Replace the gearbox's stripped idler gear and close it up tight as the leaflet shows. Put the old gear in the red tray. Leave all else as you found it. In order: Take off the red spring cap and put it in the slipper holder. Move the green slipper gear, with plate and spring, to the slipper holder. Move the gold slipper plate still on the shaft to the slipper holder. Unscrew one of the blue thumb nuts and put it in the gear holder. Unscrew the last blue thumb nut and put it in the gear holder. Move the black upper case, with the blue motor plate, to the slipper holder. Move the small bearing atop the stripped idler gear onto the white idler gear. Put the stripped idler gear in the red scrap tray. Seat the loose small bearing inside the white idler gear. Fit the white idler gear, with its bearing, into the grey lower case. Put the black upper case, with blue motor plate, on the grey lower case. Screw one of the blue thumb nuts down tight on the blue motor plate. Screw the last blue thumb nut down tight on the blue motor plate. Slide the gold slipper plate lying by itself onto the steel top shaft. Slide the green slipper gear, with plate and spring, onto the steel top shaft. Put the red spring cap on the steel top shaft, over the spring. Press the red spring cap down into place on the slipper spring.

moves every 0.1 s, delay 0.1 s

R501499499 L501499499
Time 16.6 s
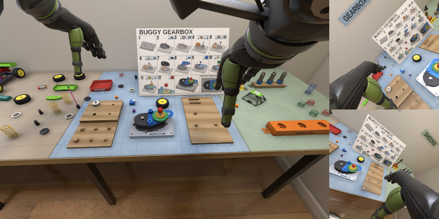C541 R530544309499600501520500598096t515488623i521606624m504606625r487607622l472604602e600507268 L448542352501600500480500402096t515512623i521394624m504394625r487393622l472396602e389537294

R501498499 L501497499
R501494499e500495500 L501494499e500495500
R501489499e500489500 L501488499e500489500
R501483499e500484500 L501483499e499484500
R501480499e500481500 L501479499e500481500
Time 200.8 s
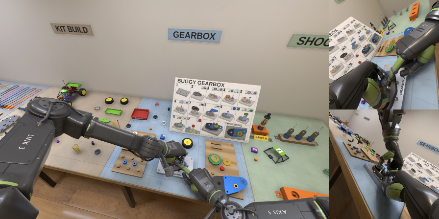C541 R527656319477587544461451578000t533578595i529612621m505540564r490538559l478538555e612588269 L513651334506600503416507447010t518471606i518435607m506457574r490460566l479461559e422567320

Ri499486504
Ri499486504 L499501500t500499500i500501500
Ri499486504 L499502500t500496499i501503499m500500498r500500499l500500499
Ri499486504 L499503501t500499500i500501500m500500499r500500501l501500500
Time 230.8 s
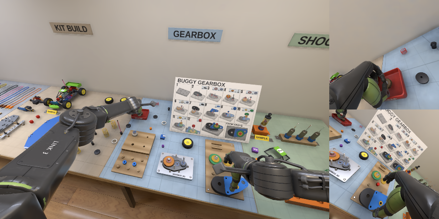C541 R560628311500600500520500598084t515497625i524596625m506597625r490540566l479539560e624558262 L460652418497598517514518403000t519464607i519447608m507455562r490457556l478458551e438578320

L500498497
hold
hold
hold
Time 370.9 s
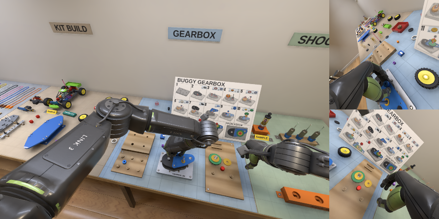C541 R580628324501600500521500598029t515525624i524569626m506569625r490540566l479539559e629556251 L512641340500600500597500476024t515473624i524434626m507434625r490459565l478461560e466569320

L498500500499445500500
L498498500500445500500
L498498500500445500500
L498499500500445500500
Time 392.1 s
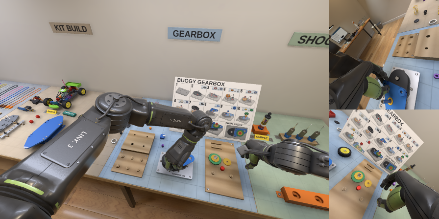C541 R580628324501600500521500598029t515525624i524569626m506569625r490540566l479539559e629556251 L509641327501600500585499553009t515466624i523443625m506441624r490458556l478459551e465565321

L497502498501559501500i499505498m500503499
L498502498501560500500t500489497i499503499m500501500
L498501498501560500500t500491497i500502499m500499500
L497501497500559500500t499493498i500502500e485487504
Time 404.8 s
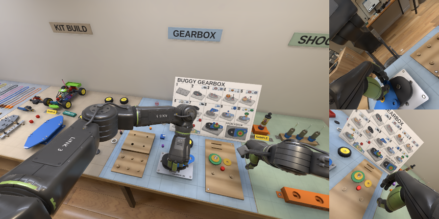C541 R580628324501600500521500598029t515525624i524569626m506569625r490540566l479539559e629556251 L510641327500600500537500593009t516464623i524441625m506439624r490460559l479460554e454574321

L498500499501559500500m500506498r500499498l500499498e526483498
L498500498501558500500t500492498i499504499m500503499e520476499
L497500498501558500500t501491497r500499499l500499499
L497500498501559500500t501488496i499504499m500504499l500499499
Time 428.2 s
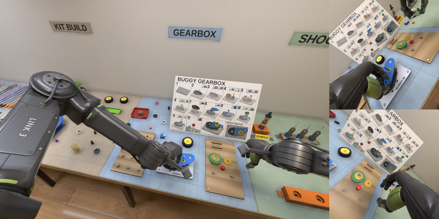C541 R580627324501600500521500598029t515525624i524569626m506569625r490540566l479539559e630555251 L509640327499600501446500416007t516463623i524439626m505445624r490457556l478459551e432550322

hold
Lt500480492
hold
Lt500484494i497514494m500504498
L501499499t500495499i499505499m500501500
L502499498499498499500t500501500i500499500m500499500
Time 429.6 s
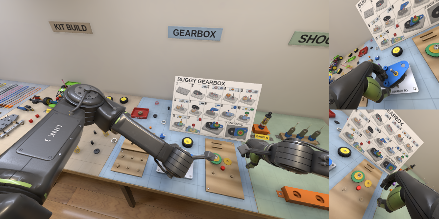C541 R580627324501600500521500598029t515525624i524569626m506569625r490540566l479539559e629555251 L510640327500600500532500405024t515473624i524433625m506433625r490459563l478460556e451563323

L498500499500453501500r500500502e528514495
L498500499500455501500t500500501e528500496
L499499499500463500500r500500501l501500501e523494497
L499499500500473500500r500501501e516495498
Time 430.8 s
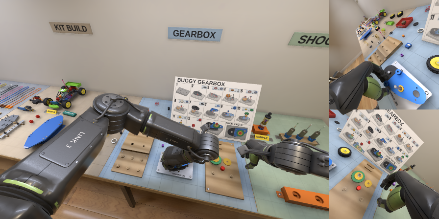C541 R580628324501600500521500598029t515525624i524569626m506569625r490540566l479539559e629556251 L510641327500600500593500463016t515469625i523437626m506438626r490460566l478461560e463566322

L498499499t501489497i499504499m500504498r500499498l501499498
L498499499500501500500t502481493i499507497m499507496r500500497l501500497
L498499500500502500500t502475490i499510496m499510495r500500497l501500497
L498499500500506500500i499510496r500500497l501500497
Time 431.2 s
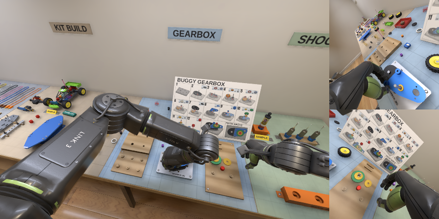C541 R580628324500600500521500598029t515525624i524569626m506569625r490540566l479539559e629556251 L510641326500600500592500460009t515465624i523441625m506442624r490460564l479461558e463566322

L497498500500510500500t503476490i498510496r500500497
L497498500500516500500i498510497m500509497r500500497l500500498
L497498500501520500500m500508497r500500497l500500498
L497498500501523500500t501477491l500500498
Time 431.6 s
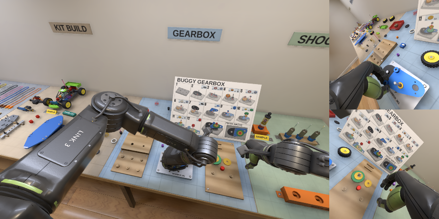C541 R580628324501600500521500598029t515525624i524569626m506569625r490540566l479539559e629556251 L510641326500600499583500444007t517464624i524441625m506443624r490460560l479461555e461563322

L498498500500523500500t499478491r500499497l500499498
L498498501500523500500t497479491m500505497
L498498501501522500500t496482493i498510497m500504498l500499499
L499497501501517500500t494484494i498509497m501502499r500499499l500499499
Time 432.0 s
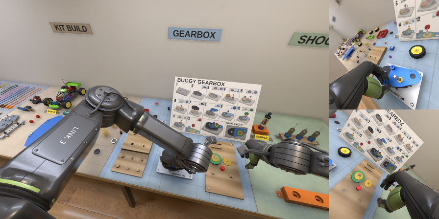C541 R580628324501600500521500598029t515525624i524569626m506569625r490540566l479539559e629556251 L510641326500600499563499423007t520464624i524440625m505445623r490460558l479460552e459560323

L499499500500497500500t493485494
Lt492485494r500499499l500499499
Lt491485494m500501499r499499499
hold
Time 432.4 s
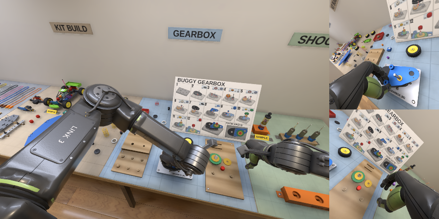C541 R580628324501600500521500598029t515525624i524569626m506569625r490540566l479539559e629556251 L510641326500600499559500420007t520464624i523440625m506444624r490459557l478459551e459560323

hold
L499499499t493488496i499508497r500499500
L499499498t497495499i500503499m500501500
Lt500501500i500499500m500499500r500501500
Lt500503500i500497500m500497500r500501500
Lt499505500i500496500m500495500
Lt497508500i500493500m501489501r500501502l500501501
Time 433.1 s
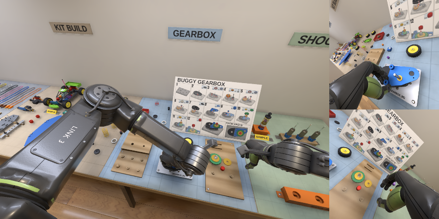C541 R580628324501600500521500598029t515525624i524569626m506569625r490540566l479539559e629556251 L510641326500600500559500420011t520466624i524437625m505443624r490458556l478458551e459560323

Lt496507500i500495500m501488501r500501506l501502505
Li500498500m501493501r500501505l501501504
Lt498501500m500499501l501502504
Rt500496501i500505501m500496498 Lr500500502l501502503
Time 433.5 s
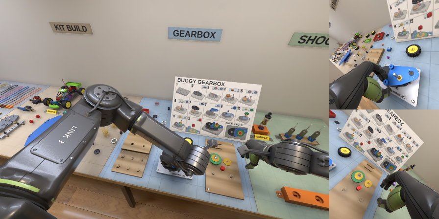C541 R580628324501600500521500598029t515525624i524569626m506569625r490540566l479539559e629556251 L510641326500600500559500419028t517474624i524431625m506431625r490460561l478460555e459560323

Rt499485502i497517502m499483486 Lt499500500r500500502
Rt499473500i494528500m499477470 Lr500500502l500500502
Rt500470498i493529497m500481460 Lr500500502
Rt501478497i495519496m501492467 Lr500500502
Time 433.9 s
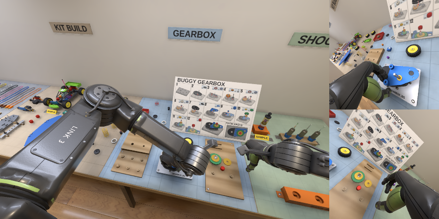C541 R580628324501600500521500598044t514510626i521587628m505552609r490540566l479539559e629556251 L510641326500600500559500419027t516474624i524432625m506432625r490460563l479462558e459560323

Rm501498484 Lr500500502l500499501
Rm500499494
Ri499500500m500500496
R499499500t500505501i499495501 L499498499
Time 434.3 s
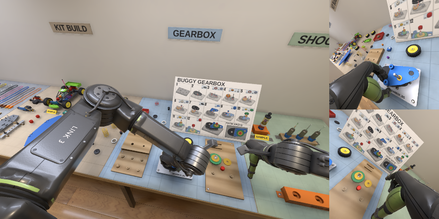C541 R580628324501600500521500598071t515488623i516606624m506543577r490540566l479539559e629556251 L510641326500600500559500419027t515474624i524432625m506432625r490460566l478461559e459560323

R498502502t499511501i499489501 L499493499
R497506505501500500500t500514501i500487501 L499486500
R496509509t500511497i500487494 L498478501
R496511511502500500500t500510492i500487487 L494473502
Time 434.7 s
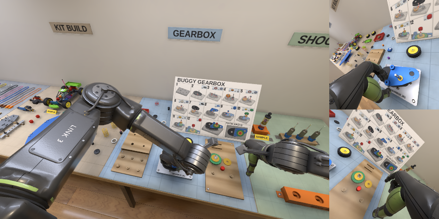C541 R580629326501600500521500598055t515499625i515594625m506543574r490540566l479539559e629556252 L510638326500600499559500419027t515474624i524432625m506432625r490460566l478461559e458558323

R495512512t501512483i501488483 L484478504
R495512511502500499500t500510485i500497492 L473486508
R495512512t500504491i501497495 L461491513
R495513511502500500500t499501500i500499499 L453492516
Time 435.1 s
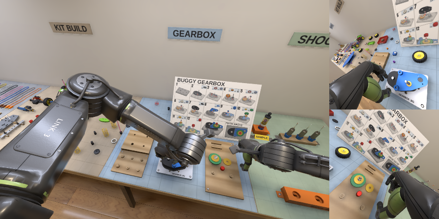C541 R578635331501600503521497598031t516515608i516579610m506543574r490540566l479539559e625560259 L502629329500600499559500419027t515474624i524432625m506432625r490460566l478461559e446550324

R496513510t500506501i501492497m500500498r500500498l500500499 L450491516501501499500
R497514508501500500500t500504499i500497500m501500500r499500500l501500500 L453492514
R498513506t501510496i501492497m500500498r500501498l500500498 L460493513
R498512503501499500500t500498498i499503500m500500501r500500501l500500501e495506507 L468494511
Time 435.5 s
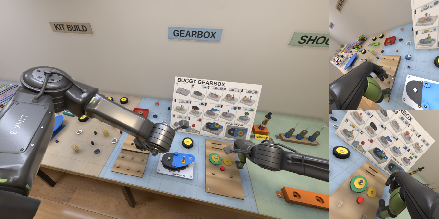C541 R577642336501600504520496598024t516520608i516574608m507543573r490540565l479539559e624564262 L482626336501600500559499419027t515474624i524432625m506432625r490460566l478461559e425546320

R499511502t500496500e496503506 L478496507
R499511501501500500500i499505501m500500502 L486497504
R500509500 L494498501
R500507499
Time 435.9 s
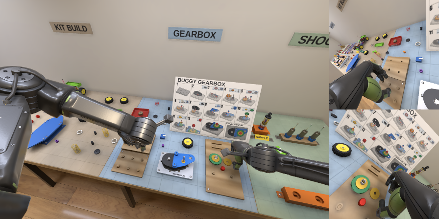C541 R577647337501600505520495598027t516518607i516576607m506543574r490540566l478539560e622566264 L473625339501600500559499419027t515474624i524432625m506432625r490460566l478461559e418545317

R500503499
hold
hold
hold
hold
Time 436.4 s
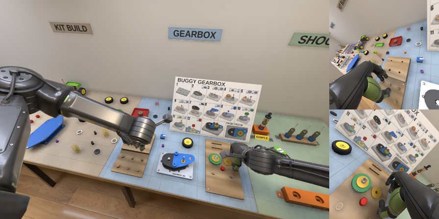C541 R577649337501600505520495598027t516517607i516576607m506543574r490540566l478539560e622567264 L473625339500600500559500419027t515474624i524432625m506432625r490460566l478461559e418545317

R497501500
R495504500
R493508500
R493509500
R495508499
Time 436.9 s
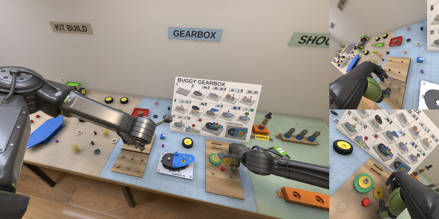C541 R575651337501600505520495598027t516517607i516576607m506543574r490540566l478539560e621569265 L473625339500600500559500419027t515474624i524432625m506432625r490460566l478461559e418545317

R498505499
R500502499
hold
hold
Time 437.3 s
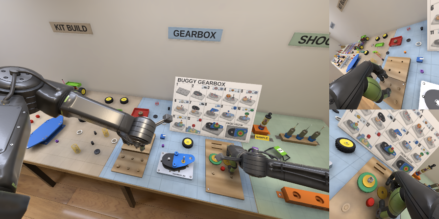C541 R574654337501600505520495598027t516517607i516576607m506543574r490540566l478539560e620570266 L473625339500600500559500419027t515474624i524432625m506432625r490460566l478461559e418545317

hold
R499500499
R499503499
R499505499
R500504500
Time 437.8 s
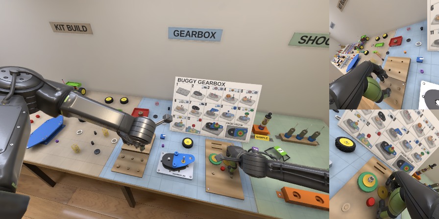C541 R574655338501600505520495598027t516517607i516576607m506543574r490540566l478539560e620571266 L473625339500600500559500419027t515474624i524432625m506432625r490460566l478461559e418545317

R500499499
hold
hold
hold
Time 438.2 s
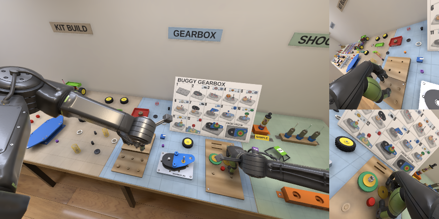C541 R574655337501600505520495598027t516517607i516576607m506543574r490540566l478539560e620571266 L473625339500600500559500419027t515474624i524432625m506432625r490460566l478461559e418545317

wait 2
Rt500503500i500497500
Rt501506499i501495500
hold
Rt501503500i501495500
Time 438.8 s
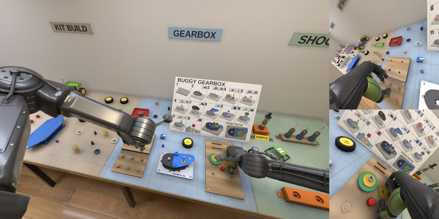C541 R574655337501600505520495598023t516520607i516574607m506543574r490540566l478539560e620571266 L473625339500600500559500419027t515474624i524432625m506432625r490460566l478461559e418545317

hold
hold
Rt500498500i500499500
Rt500501499i500497499m500500498r500500499l500500499
Rt500502499i501496499m500500497r500500497l501500497
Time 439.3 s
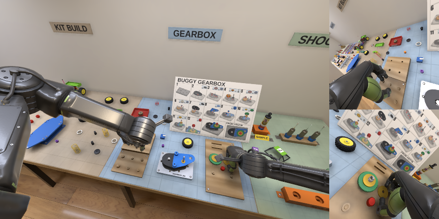C541 R574655337501600505520495598019t517522606i517569607m506543574r490540566l478539560e620571266 L473625339500600500559500419027t515474624i524432625m506432625r490460566l478461559e418545317

R499500500t500504499i501495499m500500497
R499501500t500505499i501494499m500500497r500500497l501501497
Rm500500497r500500497l501501497
Ri501493498m500500497r500500497
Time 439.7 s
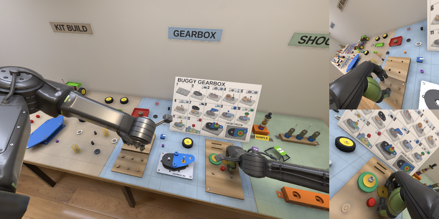C541 R574655338501600505520495598018t517523607i518568608m506544570r490540562l479540556e620572266 L473625339500600500559500419027t515474624i524432625m506432625r490460566l478461559e418545317

Rm500500497r500500497l500500498
R500501499
Rm500500497r500501497l500500498
hold
R500500499m500500497l500501498
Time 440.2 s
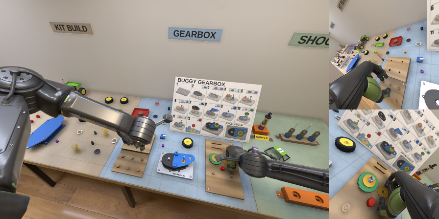C541 R574655338501600505520495598018t517523607i517568608m506544566r491540558l479540553e620571266 L473625339500600500559500419027t515474624i524432625m506432625r490460566l478461559e418545317

Rm500501498r499501499
hold
hold
R500496498m500501499r500502499l500501499
R500492498i501494498
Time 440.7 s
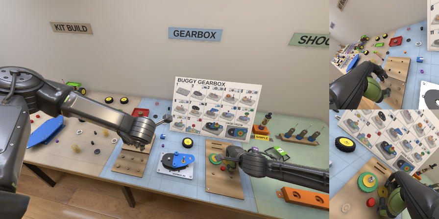C541 R574655338501600505520495598018t517523607i517568608m506545563r490542557l478541551e620571266 L473625339500600500559500419027t515474624i524432625m506432625r490460566l478461559e418545317

R498487499t500503499
R497484499l500500501
R492479498t500502498i500495498m500499501r500500501
R486474498i500496498m500499502r500499502l501499502
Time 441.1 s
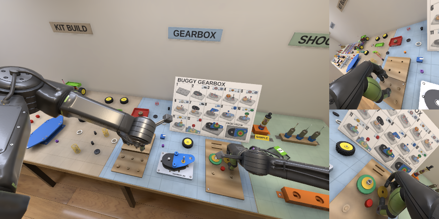C541 R573649337501600505520495598018t517523607i518568608m506545563r490543556l478542551e621569266 L473625339500600500559500419027t515474624i524432625m506432625r490460566l478461559e418545317

R479467499t499501499m500499503r500499502l501499502e496484510
R472462499m500500503r500499502l501499502
R463467498t500503499i501494498
R455475497m500500499r500500499l500500499
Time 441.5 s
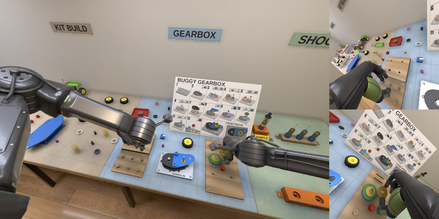C541 R563635337501600505520494598018t517523607i517568608m506544566r490542559l479541553e619564269 L473625339500600500559500419027t515474624i524432625m506432625r490460566l478461559e418545317

R450485496m500500498e470498533
R449493497500500499500i501496498l500501499e466501534
R453497497t500501499i501497499e466505530
R458499497t499501499m500500502r500500501l501500501e467506525
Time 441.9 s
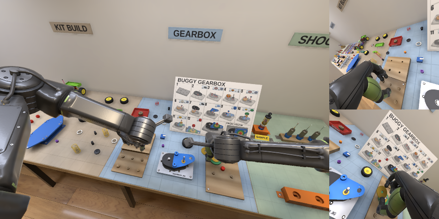C541 R542630336502600505520495598017t517523607i517568608m506544564r490542557l478541552e608563281 L473625339500600500559500419027t515474624i524432625m506432625r490460566l478461559e418545317

R466500497t499500499i500498499m500499503r500500502l501499502e473505519
R474498498m500499504r500499503l500499503
R484499498r500499503
R490499498t500502499i500497499
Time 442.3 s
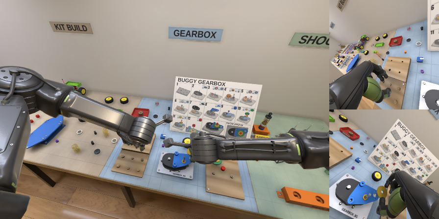C541 R529630335502600505520495598017t517523607i517567608m506543568r490541560l478540555e597564290 L473625339501600500559500419027t515474624i524432625m506432625r490460566l478461559e418545317

Rt500504499i501495498m500501499r500500499l501500499
R499499499i501494498m500500497r500500497l501501498
Ri501495498m500500497
Rt500502498m500500497r500501498l500501498
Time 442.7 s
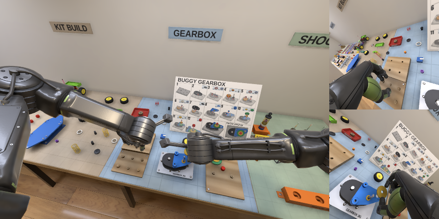C541 R527630335502600505520495598017t517523607i517568608m506544567r490541559l479541554e594565291 L473625339501600500559500419027t515474624i524432625m506432625r490460566l478461559e418545317

Ri501497499m500501499
Rt500501499m500500501r499501500l500499500
Rt500500499i500497499m500500502r499500502l500499502
Rm500500503
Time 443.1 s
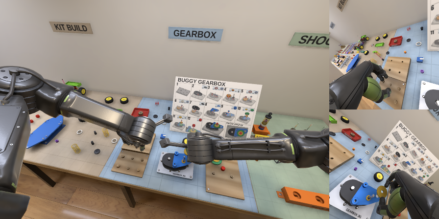C541 R527630335502600505520495598017t517523607i518568608m506544566r490542558l478541553e594565291 L473625339501600500559500419027t515474624i524432625m506432625r490460566l478461559e418545317

hold
Rt500502499i501496498m500500501
R501499499t500504499i501495498m500500498r500500499l501500499
Rm500500497r500501497l501501498
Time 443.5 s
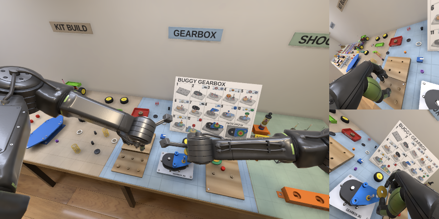C541 R527630335502600505520495598017t517523607i517567608m506544568r490542560l478540554e594565291 L473625339501600500559500419027t515474624i524432625m506432625r490460566l478461559e418545317

R501499498m500500497
Rt500502498i501496498l500501498
R501499499t500501499l500500499
Ri500497499m500500501r500499501l500499501
